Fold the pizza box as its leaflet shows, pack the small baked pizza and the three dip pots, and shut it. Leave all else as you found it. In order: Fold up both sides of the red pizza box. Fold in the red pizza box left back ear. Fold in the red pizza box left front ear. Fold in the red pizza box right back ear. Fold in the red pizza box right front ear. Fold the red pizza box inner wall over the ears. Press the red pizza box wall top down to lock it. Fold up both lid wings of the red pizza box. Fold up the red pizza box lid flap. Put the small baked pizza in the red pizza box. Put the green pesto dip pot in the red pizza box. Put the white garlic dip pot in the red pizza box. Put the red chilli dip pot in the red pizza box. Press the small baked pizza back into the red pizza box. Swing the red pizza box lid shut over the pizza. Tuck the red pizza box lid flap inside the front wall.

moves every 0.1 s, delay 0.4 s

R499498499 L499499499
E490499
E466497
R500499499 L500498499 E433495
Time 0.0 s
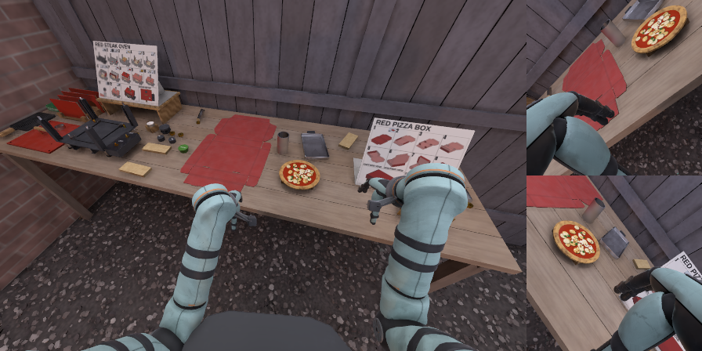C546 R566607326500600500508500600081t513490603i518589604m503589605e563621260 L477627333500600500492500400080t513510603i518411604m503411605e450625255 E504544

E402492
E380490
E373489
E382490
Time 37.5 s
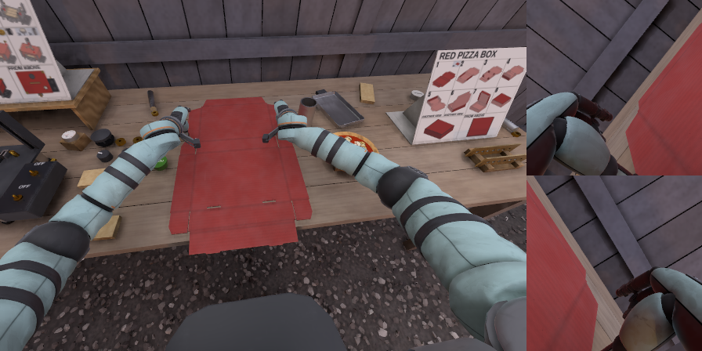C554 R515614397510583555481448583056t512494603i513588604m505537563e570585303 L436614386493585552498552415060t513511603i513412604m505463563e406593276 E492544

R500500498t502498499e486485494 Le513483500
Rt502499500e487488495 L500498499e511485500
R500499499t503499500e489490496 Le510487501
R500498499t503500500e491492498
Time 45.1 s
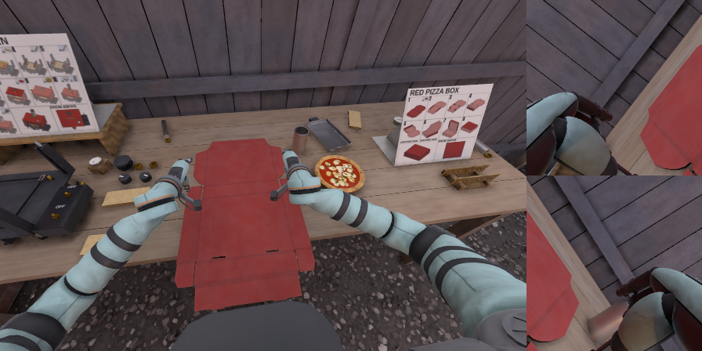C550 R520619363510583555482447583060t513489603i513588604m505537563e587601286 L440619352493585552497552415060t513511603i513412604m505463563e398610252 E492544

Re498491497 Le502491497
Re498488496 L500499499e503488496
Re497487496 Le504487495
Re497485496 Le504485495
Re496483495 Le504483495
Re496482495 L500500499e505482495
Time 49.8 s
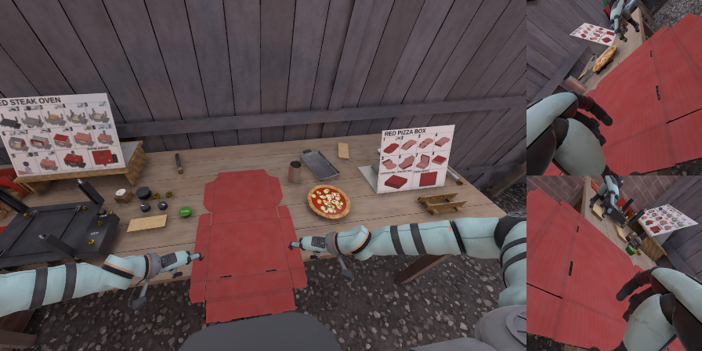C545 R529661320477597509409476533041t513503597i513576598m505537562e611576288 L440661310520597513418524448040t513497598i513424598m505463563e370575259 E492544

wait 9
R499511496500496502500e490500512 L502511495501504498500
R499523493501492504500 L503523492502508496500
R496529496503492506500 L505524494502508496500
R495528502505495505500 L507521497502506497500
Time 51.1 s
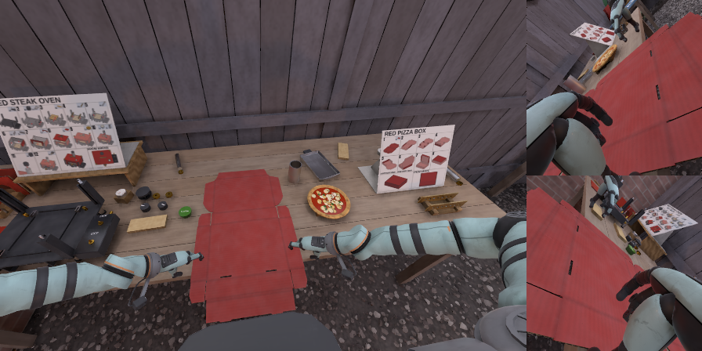C545 R529662320477597509409476533041t513503597i513576598m505537562e611576288 L440662310520597513418524448040t513497598i513424598m505463563e370575260 E492544

R490515501 L511513500
R486505497500499500500 L515505501
R486500497499500497500 L515500501499500503500
R488497498499500493500 L513497501497500506500
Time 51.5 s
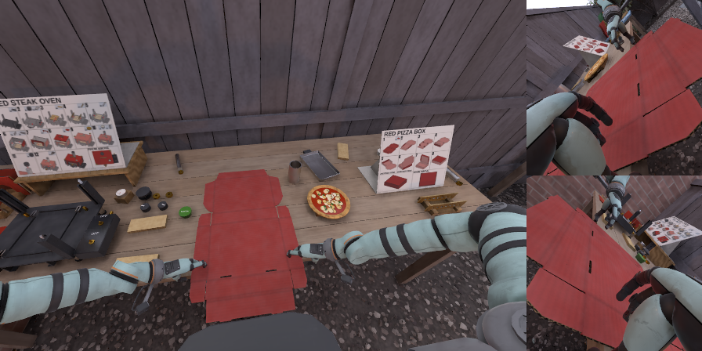C545 R528671318471596507408470524041t513503597i513576598m505537562e605578294 L442671308527595513415530457040t513497598i513424598m505463563e373582260 E492544

R492495499498500488500 L509494501494500511500
R495493499496500484500t500501501 L506493501492500514500
R496492499496500483500i500500501e498504499 L505492501492500516500
R495492499496500482500e494505503 L505492501491500517500t501498499
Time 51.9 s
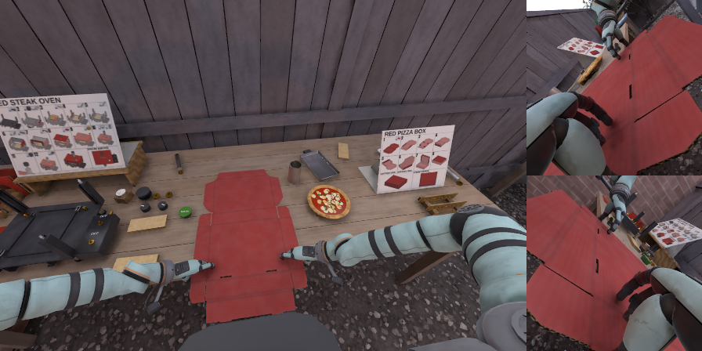C545 R522674318474596506406473523041t513503597i513576598m505537562e601582296 L448674309525596512414528458041t513497598i513424598m505463563e377586262 E492544

R494493499496500482500t502502500i500499501e487502510 L506492500491500517500
R493493499496500481500t502503500i500500501 L507493500491500517500t501497499
R491492499496500481500i500500501 L509492500491500518500e554463548
R489492498496500482500 L510492500491500518500
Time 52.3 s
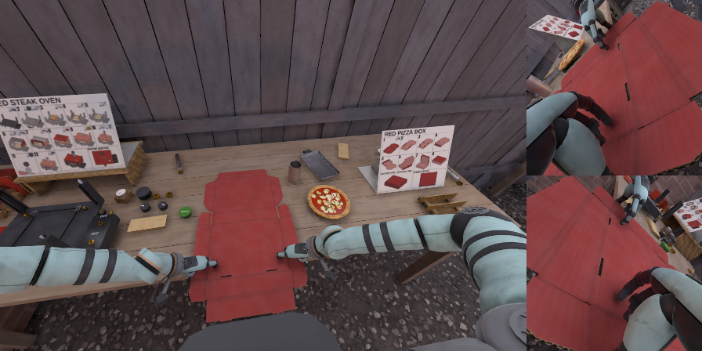C545 R521672317496600501403496523042t512501598i513576598m505537562e601583295 L449672309504600502410505456042t512499598i513425598m505463563e381576276 E492544

R485490498497500484500t501502499i500502501 L514490501492500515500t501498500
R481490498498500487500t501502499 L518489503494500512500
R476492499 L520491504t502498500
R474494501i500500499 L519494507499500503500
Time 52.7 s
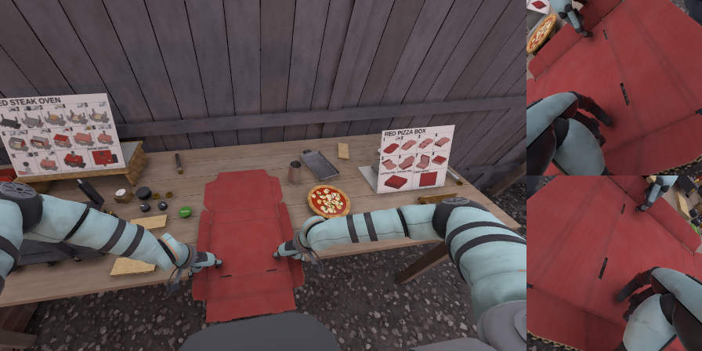C545 R520670317519598495405520523040t513502598i512574598m505537562e594583301 L451670309483598492412481457041t512498597i513425598m505463563e397562294 E492544

R476496509500500499500 L509497512
R479498517 L498498519
R481499521 L493499522t502497499
R481498521501500501500t501503499 L494499520500500499500e512500502
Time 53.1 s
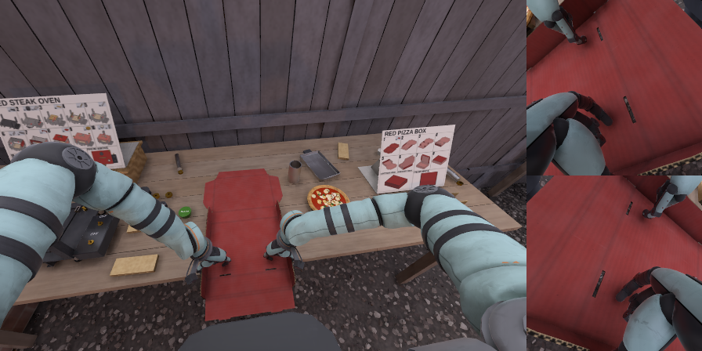C545 R511666316536593492409537521041t512502598i512576599m505537562e582582308 L457666310467593484416464459041t512498598i513424598m505463563e418551304 E492544

R484498512502500507500 L502498512503500493500t502496499e474511495
R487497502503501514500 L509497505507499487500e443525486
R489497498504501518500 L508497501508499484500e438533478
R491499497505500518500 L507499500509500484500e447536474
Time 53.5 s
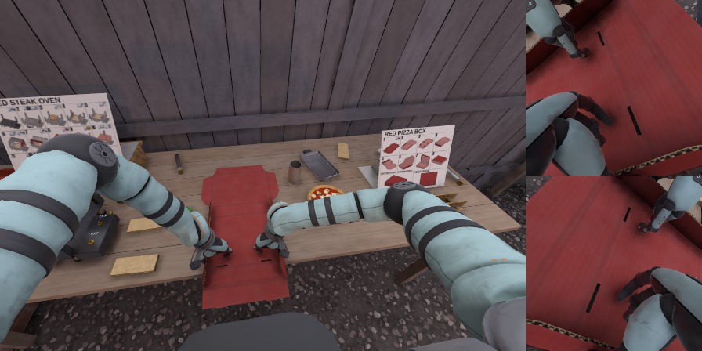C545 R503666324536593491410537521041t513502598i512576598m505537562e573582311 L456666319467593484416463460041t512498598i513424598m505463563e428549306 E492544

R493499498505500518500 L506499500509500484500
R495501498504500517500t502504500 L505500500508499484500
R496502499503500511500t503506500 L503501501505499490500
R497504499501501504500t504508500 L502502500501500497500
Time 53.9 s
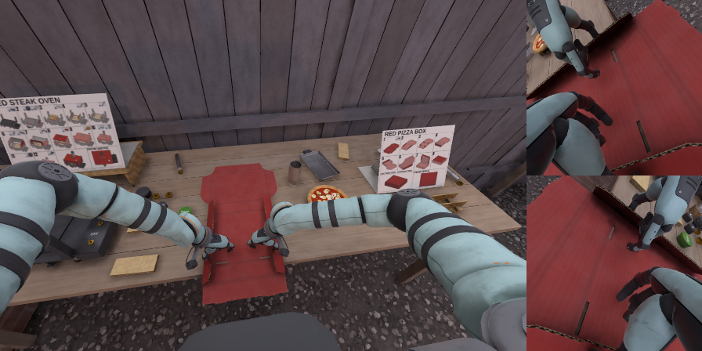C545 R498666326517598495404517523041t512502597i512576598m505537562e575586308 L460666322485599492411483457040t513496597i513424598m505463563e410557301 E492544

R499505500498501495500 L501503500497500505500t502495500
R502505501497501488500t505509499 L498503500493500511500
R504503501496501485500t505508499 L496502499492500514500
R506501500496500484500 L493500498492500516500
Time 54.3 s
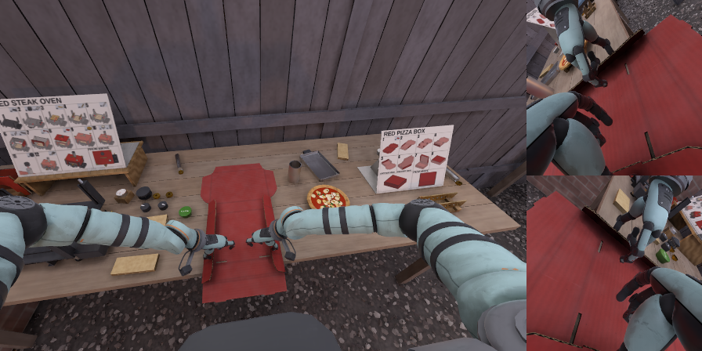C545 R496665327500600501403500522045t511499598i512576598m505537562e581589306 L461665323500600501410501456042t512498597i513424598m505463563e395568293 E492544

R509499499497500484500 L490499497492500516500
R512498500498501485500 L486498497493499515500
R517498501498501491500t500501500 L482497498497499509500t500500501
R520499501t499500500 L480498498
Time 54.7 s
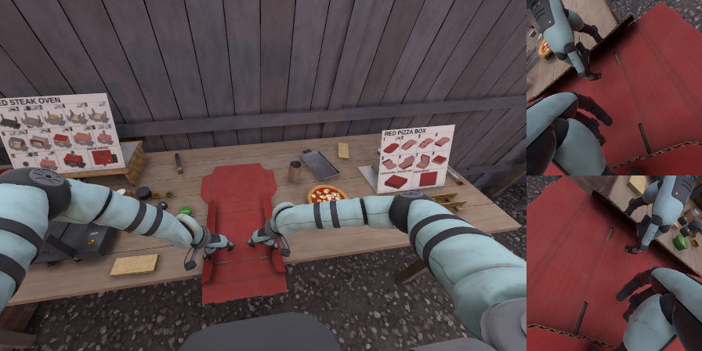C545 R498666327520598495405521522038t514505597i512576598m505537562e576586308 L459666322483598491411481458038t514495597i513424598m505463563e406559299 E492544

R520503501501500502500 L479502496501500499500t499500500
R518505503502500504500t499499500 L480505497502500497500
R510503507501500503500t499498501 L486504502501500497500t499501500
R503501509t498497501 L494501508501500498500t500502500
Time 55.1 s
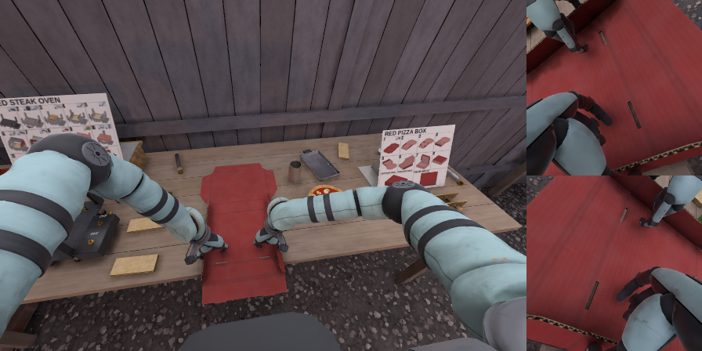C545 R505666327536593491410537522037t515507597i512576598m505537562e572582311 L452666321468593484416464459039t514495598i513424598m505463563e425548306 E492544

R501499511t499497501 L498499512t500502500e512500503
R500499511 L499499511e509501502
R499499512501500501500 L498499511e505503501
R497499519 L496498519e504506501
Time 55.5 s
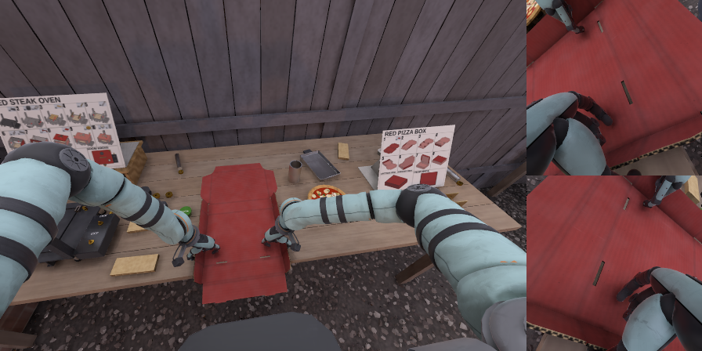C545 R512668329532594492408533522038t514505597i512576598m505537562e579582309 L446668322471595485415468458039t513495598i513424598m505463563e417551304 E492544

R496499528500500500500 L495498528e506509501
R495498533 L495499532e508513501
R496498532 L496499532e508515500
R498499519 L498498520
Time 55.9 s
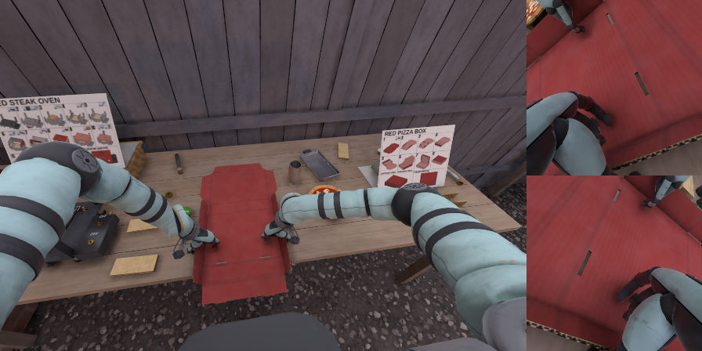C545 R511668335531595492408532522040t513503598i512576598m505537562e577582309 L445668328472595486415468458040t513497598i513424598m505463563e420551305 E492544

R499498505
R500498499
L500498498
L500499499
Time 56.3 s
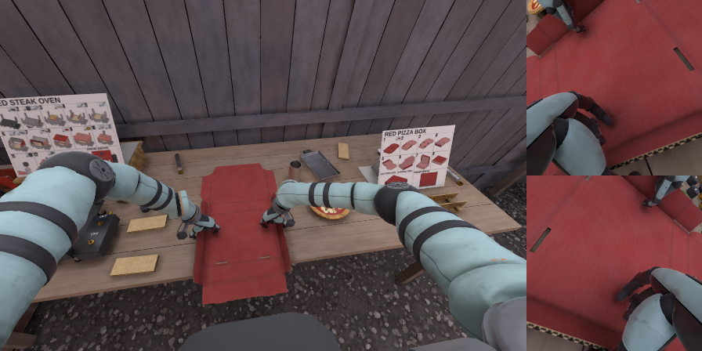C545 R510668349531595492408532522040t513503598i512576598m505537562e569583311 L443668341471595485415468458040t513497598i513424598m505463563e423556305 E492544

R497498498500496498500 L505499499499504502500
R493497496500492496500 L511498498498508504500
R491497495500490495500 L513497498498509505500
R491497495499490495500 L513496498499509505500
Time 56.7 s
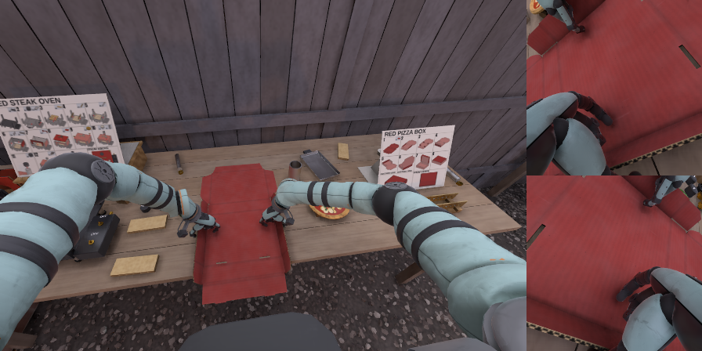C545 R509668350531595492408532522040t513503598i512576598m505537562e568583312 L443668342471595486415468458040t513497598i513424598m505463563e423557305 E492544

R493499496499493496500 L511498498499507503500
R495501497500496498500 L507501498499504502500
R497501498500498499500t500501499 L499500497
Rt500502499 L492497497t500499500e489501499
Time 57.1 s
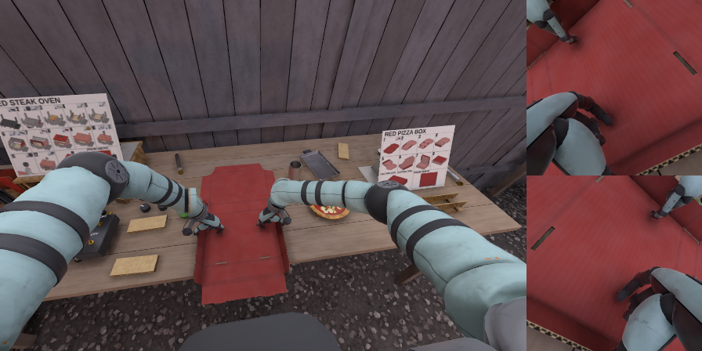C545 R507668348537593496408538511041t513502598i512576598m505537562e564583312 L447668342464593487413462469041t513498598i513424598m505463563e428557305 E492544

L489495498t500499500
Ri501503501 L489493498
Ri501504501 L491485498e487489499
Ri501505501 L494476498e485482499
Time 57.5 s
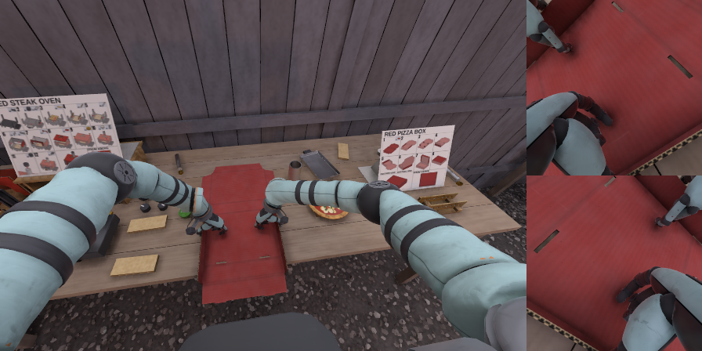C545 R505668348540592497409540505040t513502598i512573598m505537562e560584313 L448668341461591488412460474041t513498598i513425598m505463563e431557306 E492544

Rt499502500 L496470499e487476498
Ri501506500 L497470499e489478498
L498480499e492487498
Ri501506500
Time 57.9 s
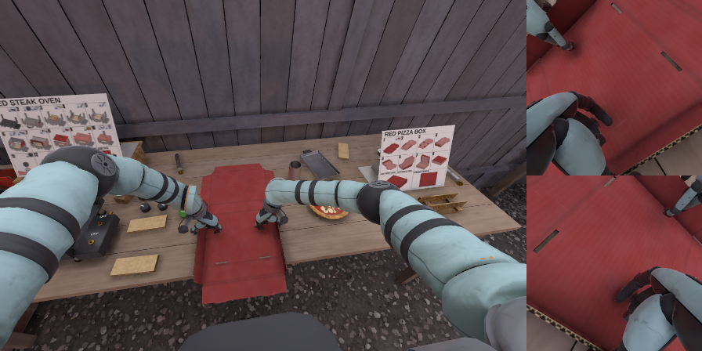C545 R505668348540592497409540505040t513503597i513573598m505537562e560583313 L444663341461591489412460474040t513497598i513424598m505463563e425554305 E492544

Ri501506501 L500498499
hold
L499499500
Rt499500501i500507501 L496498509504493497500
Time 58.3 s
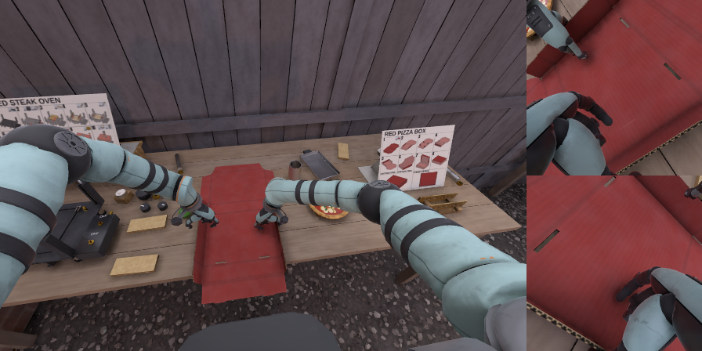C545 R505668348540592497409540505039t513504597i513574598m505537562e560583313 L443653341461591489412460474040t513497598i513424598m505463563e420544305 E492544

L493498518508485493500
Ri500507500 L492498522509482492500
L492498523510481492500
Rt501501500i500508500 L491498523511481492500
L492498523511481491500
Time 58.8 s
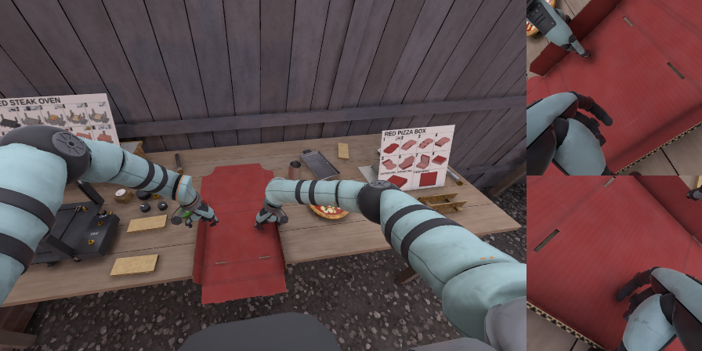C545 R505668348540592497408540505039t512504597i513574598m505537562e560583313 L443653343463592489413462469040t513497598i513424598m505463563e419544305 E492544

Rt501501499 L492498523510481491500
Ri499508500 L492498523510481492500
Ri499509500 L492499523510481492500
L492499523511481492500
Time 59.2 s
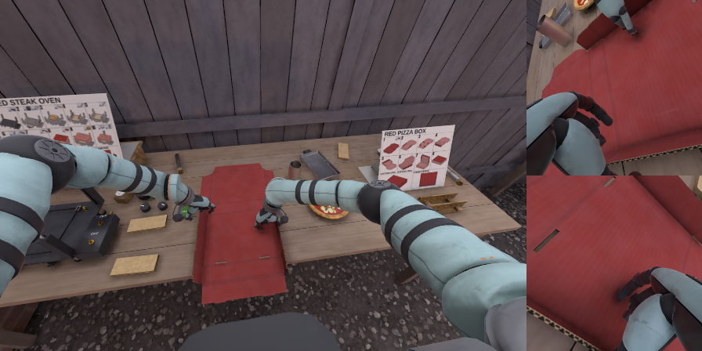C545 R505668348540592497408540505040t512503598i513574599m505537562e560583313 L440653353478597494422478441040t513497598i513424598m505463563e413547303 E492544

L492498522511481492500
Ri499509499 L493499522510481492500
L493499523510481492500
L493499522511481492500
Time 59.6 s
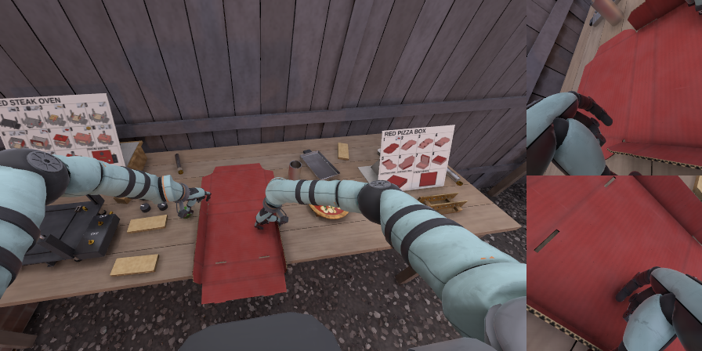C545 R505668348540592497408540505040t513503597i513574599m505537562e560583313 L437653364491600503441497419040t513497598i513424598m505463563e409553301 E492544

L495505519510484493500
L497512515507488495500
L499521508505493497500
L502529502
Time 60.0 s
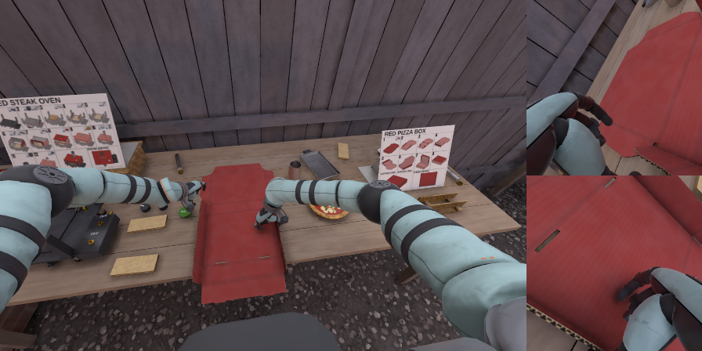C545 R505668348540592497408540505040t513503597i513576598m505537562e560583313 L434653375500599516468516407040t513497598i513424598m505463563e407560300 E492544

Ri500508500 L508528503501499500500
L516521505
L523508504
L527496501
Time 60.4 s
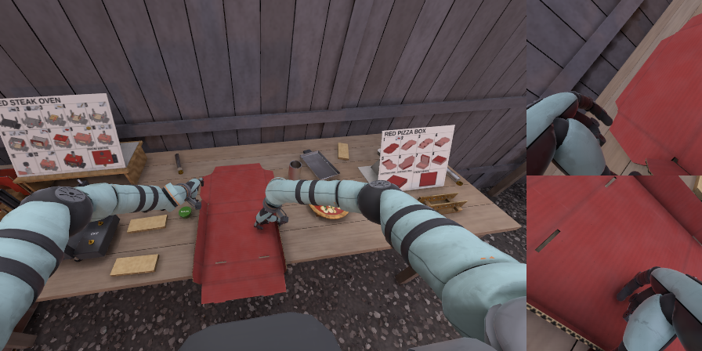C545 R505668348540592497408540505041t513503597i513576598m505537562e560583313 L433658382504596527487527405040t513497598i513424598m505463563e410572298 E492544

L528492496498500501500
Ri500507501 L526493490494500501500
L521495484491500501500
L516497479489500502500
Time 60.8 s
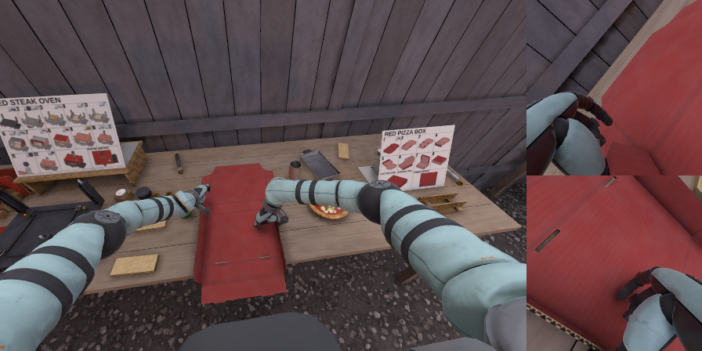C545 R505668348540592497408540505041t513503597i513576598m505537562e560583313 L439668384504596527488527405040t512497598i513424598m505463563e420584296 E492544

L509499474489500502500t502501500e503478508
Ri499506500 L501501472491500501500e492484503
L494503473494500500500t501502500e483493499
L489504475e477499495
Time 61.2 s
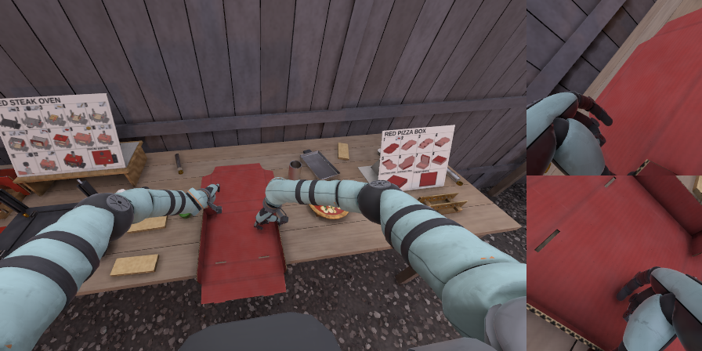C545 R505668348540592497408540505041t513503597i513576598m505537562e560583313 L449665380503598520487520403039t512496598i513424598m505463563e425575301 E492544

L487504480e478502494
Rt500500501 L487504487t500501499
L492503493
Ri500506500 L499499499
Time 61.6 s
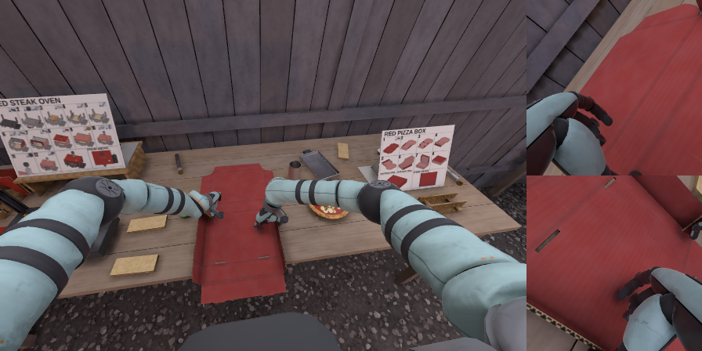C545 R505668348539592497408540505041t513503597i513576598m505537562e560583313 L450666369501600508487508401040t513497598i513424598m505463563e421568303 E492544

L507495506t499500500
Ri500505500 L514491514
Rt500500499 L516487518501500500500t498500500
L514485518502500500500t499499500e516497505
